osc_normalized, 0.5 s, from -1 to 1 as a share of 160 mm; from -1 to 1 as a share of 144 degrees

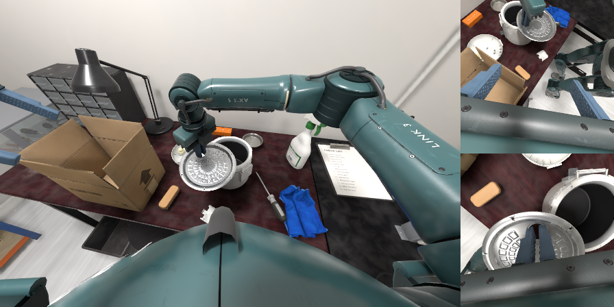R 449 76 220, 11 1 -99, 75 -66 8, 8. L 334 338 407, 13 -69 -71, -98 -18 -1, 110. Base. Head -2 47. Camera 109 -3 580, 68 -3 -74, -4 -100 0

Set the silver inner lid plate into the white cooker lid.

[0.237, -0.319, -0.050, 0.005, 0.019, -0.141, 0.76, 0.000, 0.000, 0.000, 0.000, 0.000, 0.000, -1.00, 0.000, 0.000, 0.000, 0.000, 0.000]
